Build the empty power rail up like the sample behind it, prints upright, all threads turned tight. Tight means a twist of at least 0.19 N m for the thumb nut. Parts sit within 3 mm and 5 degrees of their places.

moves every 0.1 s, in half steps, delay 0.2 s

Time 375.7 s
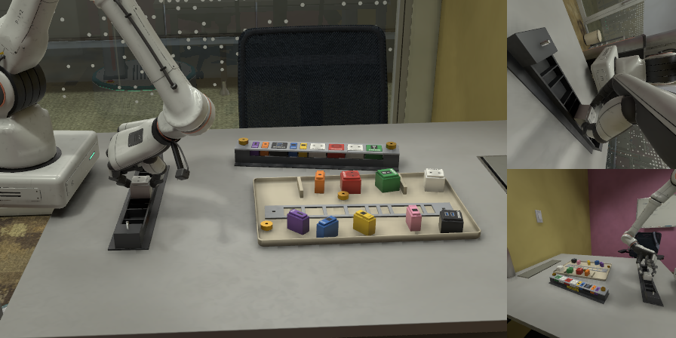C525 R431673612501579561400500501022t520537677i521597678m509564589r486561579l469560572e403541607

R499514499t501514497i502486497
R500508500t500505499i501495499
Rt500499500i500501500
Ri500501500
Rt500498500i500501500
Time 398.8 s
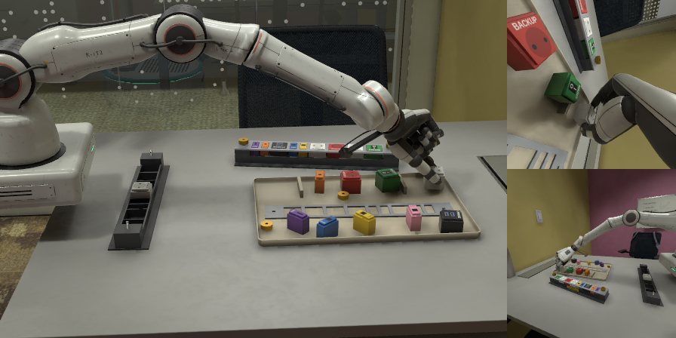C525 R601675621566574489516500599021t521536676i521595678m510562592r486558582l469558574e461585596

R473434533504500513500
R452448560505500520500
R438466574505500526500r500502499
R431480575505500528500
R425488575503502530500
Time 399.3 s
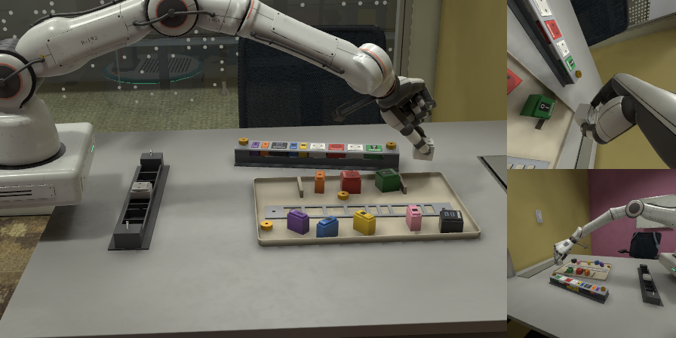C525 R594660630559580492516499599023t521536676i521595678m510564589r485560580l469559573e458572598

R422492572503504530500
R418494571502504531500
R417496566500504530500
R416498562499504528500
R412498558497506530500
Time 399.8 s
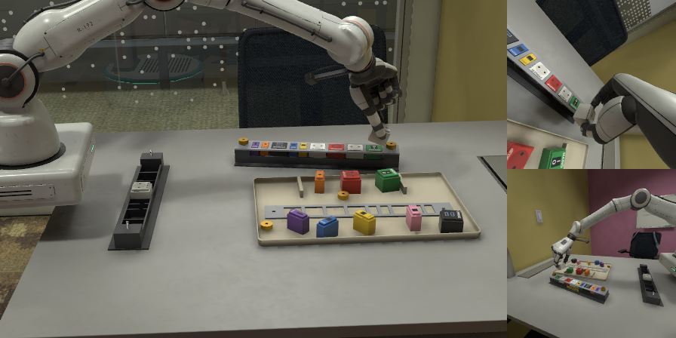C525 R572658650535593493519501598023t521536676i521595678m510564589r486561579l469559572e452561607

R407496553496506531500
R406498552493506531500
R403498546492508529500
R402498542490510528500
R402498536488510528500
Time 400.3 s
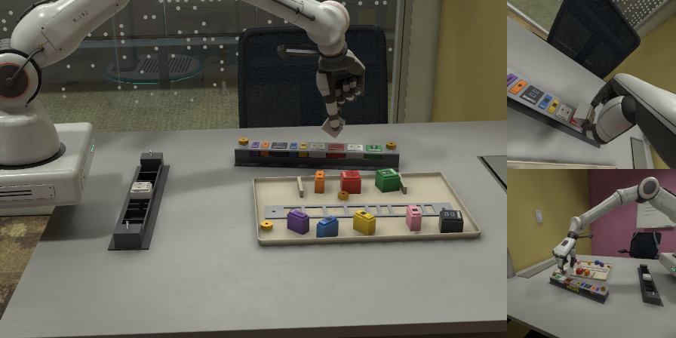C525 R547658665509599488523510597023t521536676i521595678m510564589r486561579l469559572e446553614

R400500533486510529500
R398500529485512528500
R397500524482512525500
R396500520479514522500
R395500516478514520500
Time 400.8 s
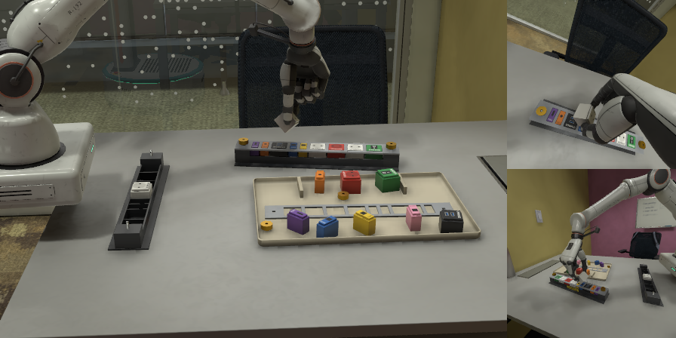C525 R519658674483596476529528592023t521536676i521595678m510564589r486561579l469559572e438546621

R394500509477514519500
R392502504474516519500
R394502500471518516500
R393502496470518512500
R393502487467518509500
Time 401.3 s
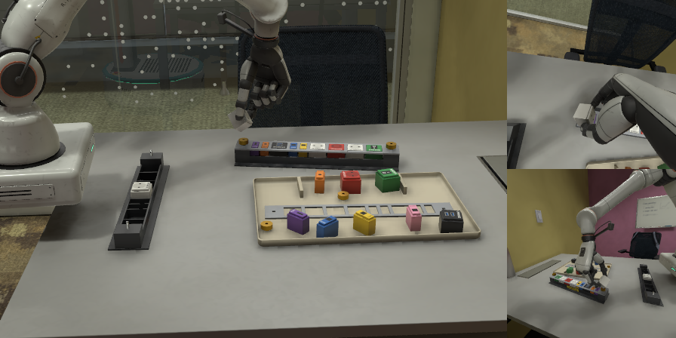C525 R489658676463584460535552578023t521536676i521595678m510564589r486561579l469559572e428539626

R395502480466520504500
R395502475463520501500
R395502469461520496500
R400502462461522487500
R404502453460522480500
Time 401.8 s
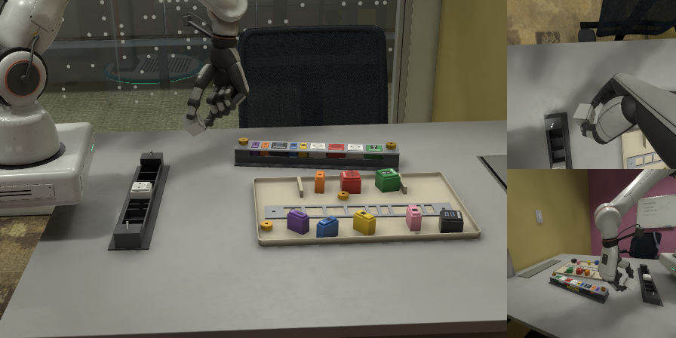C525 R460658671451568445545574550023t521536676i521595678m510564589r486561579l469559572e416532630

R413500447459520473500
R420500443460520466500
R434500441468518459500
R448500441473514454500
R462498445479510451500
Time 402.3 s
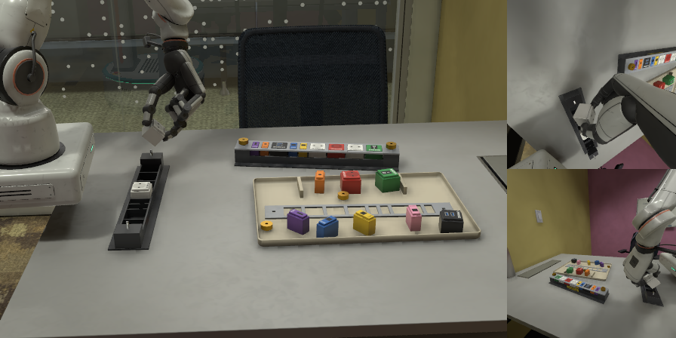C525 R437658657454559433571569511023t521536676i521595678m510564589r486561579l469559572e401526631

R472496447485508448500
R483496453491504446500
R492500459498502445500
R498510469505500449500
R501522477507496458500
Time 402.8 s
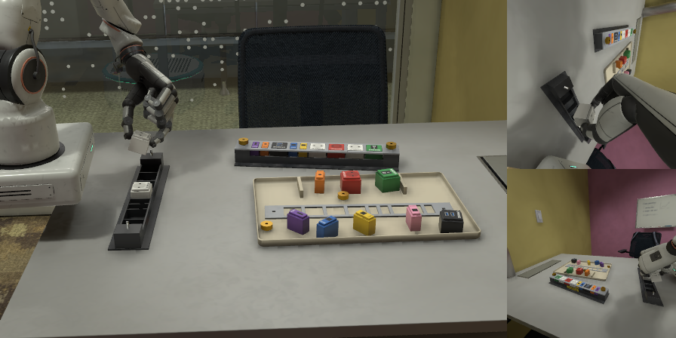C525 R431658643478567429596528497023t521536676i521595678m510564589r486561579l469559572e389521628

R503538486504496472500
R503548492503498486500
R502546496502500496500t500517496
R500534497
R499516499
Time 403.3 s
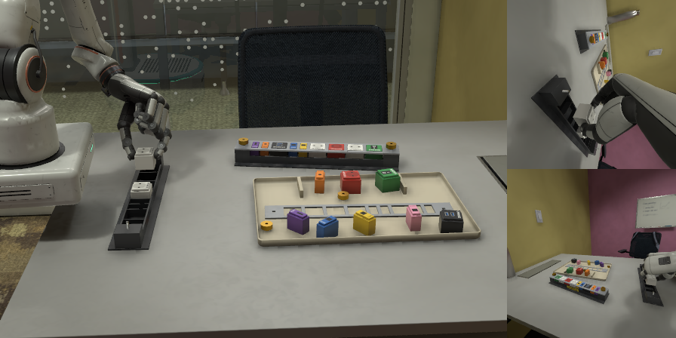C525 R432667639500574432600499499023t521536676i521595678m510564589r486561579l469559572e385523634

hold
hold
hold
hold
hold
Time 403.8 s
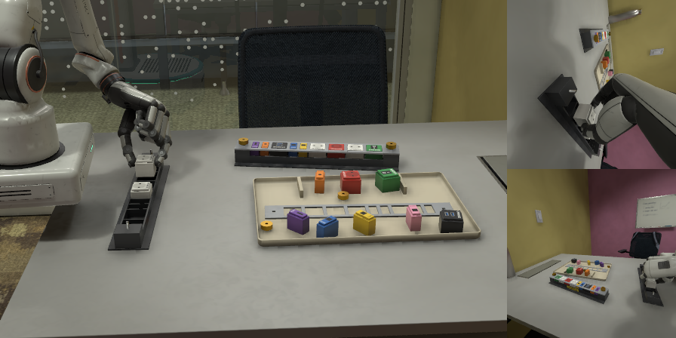C525 R432671639500574432600500499022t520536676i521595678m510564589r486561579l469559572e386526638

R501500499
R503500497
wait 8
R499504499500500497500
R500508497499502496500
R500512497
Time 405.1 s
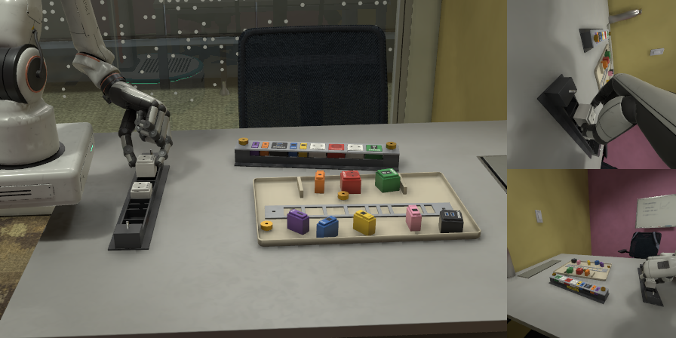C525 R432671639500574433600499499022t520536676i521596678m510564589r486561579l469559572e387526638

R500512497
R499506499
hold
hold
hold
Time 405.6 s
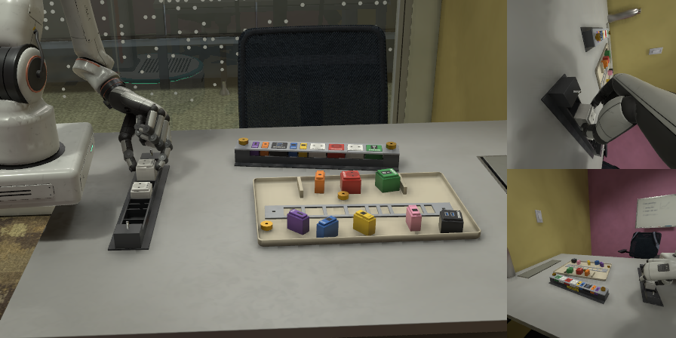C525 R432674639500573432600498498022t520536676i521596678m510564589r486561579l469559572e387528642

R500508497
R500516497
R501518499
R501516499t501513497i502487497
Rt501504499i501496499
R499502499t500499500i500501500
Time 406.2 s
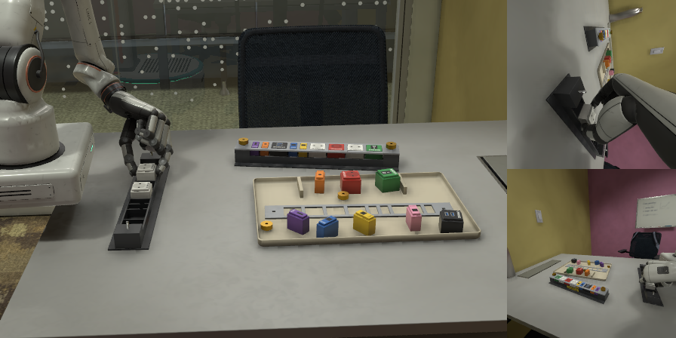C525 R432677639500573432600498498022t520536676i521596678m510564589r486561579l469559572e388530645

Rt500499500i500501500
Rt500498500i500501500
Rt500498500i500502500
Rt500495500i500505500m500499502r500499502l500499502
Rt501497500i500505500m500499508l500500504
Rm500497511r500497508l501497507
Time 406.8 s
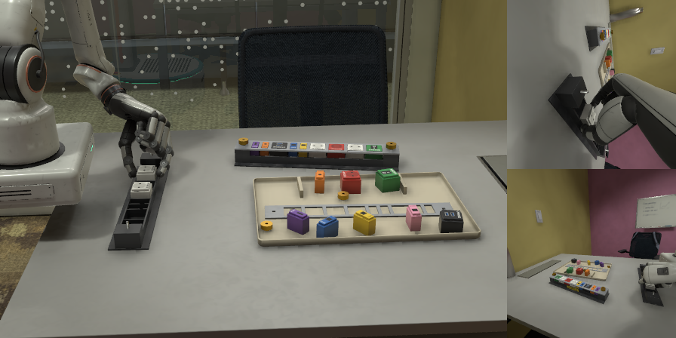C525 R432678639500573432600498498027t520533676i521599678m510564589r486561579l469559573e388531646

Ri500501500m499498510r500498506l501499504
Rm499500508l501498506
Rr500500503l501498504
Rr500500503l501498504
Rm500500502r500500503l501500502
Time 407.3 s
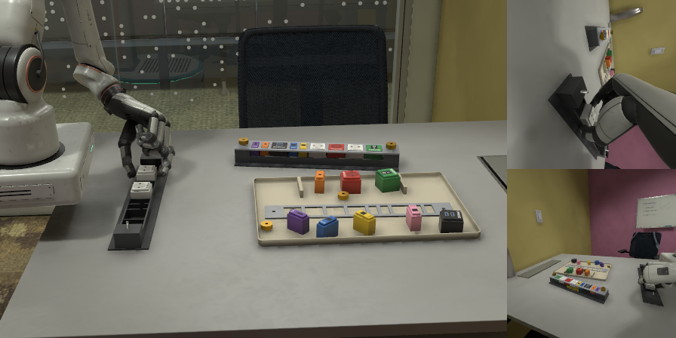C525 R432678639500573432600498498031t521530676i521603678m509561603r486558587l469556581e388531646

Rr500500503l501500502
R501496499r500500503
R501480499r500500503l500500501
R500462497r500499502
R503446497
R516436496500498500500
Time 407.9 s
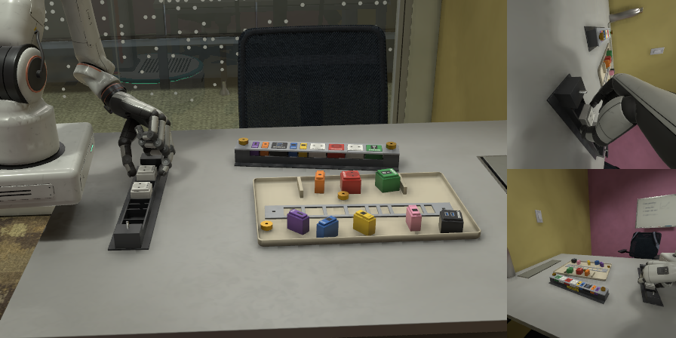C525 R432676639500573432600498498031t521530676i521604678m509561605r486558593l470555585e388529644

R547442495
R578458490500498500500
R598476488500496500500
R605490487499494499500
R607498488499494499500
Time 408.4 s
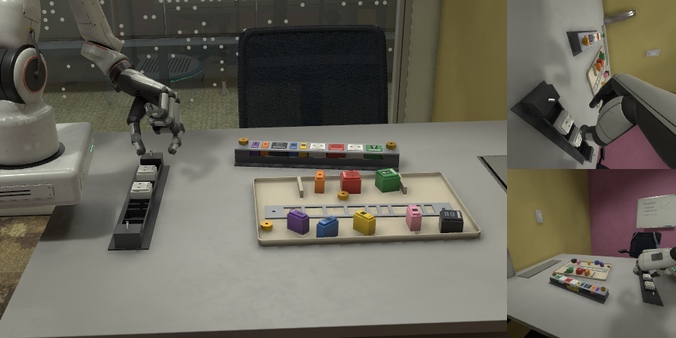C525 R442662638501574433600498499031t521530676i521604678m509561605r486557594l470555585e388522630

R604500488500494497500
R602498487500492497500
R605498487500492497500
R607500488502492496500
R604500488502492496500
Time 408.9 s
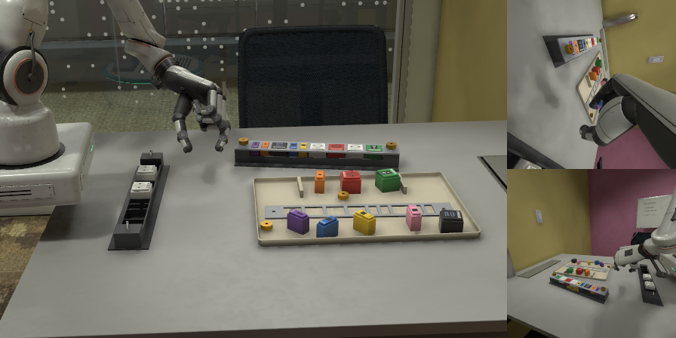C525 R470661635503574432600500504031t521530676i521604678m509561605r486557594l470555585e399524628

R607500488500492497500
R605500487500492497500
R604500488501492499500
R602498487503492497500
R604498488502492496500
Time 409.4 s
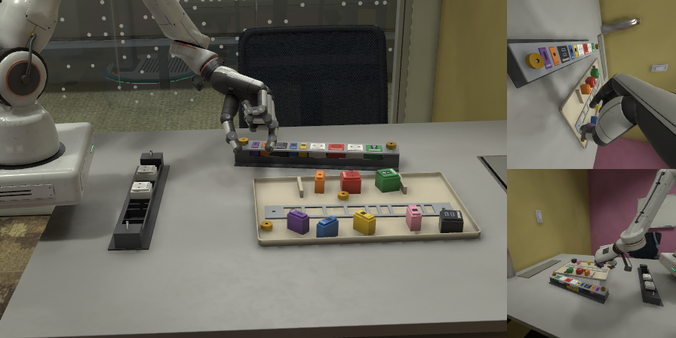C525 R499661632506574433600500509031t521530676i521604678m509561605r486557594l470555585e412529627

R604500488500492497500
R605500487501492499500
R605500487503492497500
R605498487503492497500
R604498488500492497500
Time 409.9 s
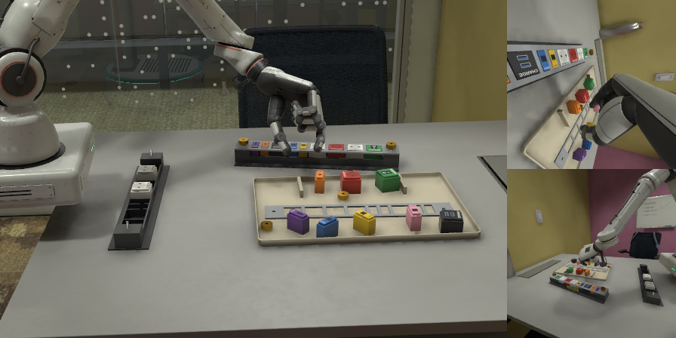C525 R528661628509574433599501514031t521530676i521604678m509561605r486557594l470555585e425537626

R604498488500492497500
R604502488503492497500
R602504487
R592512488502494496500
R578522490
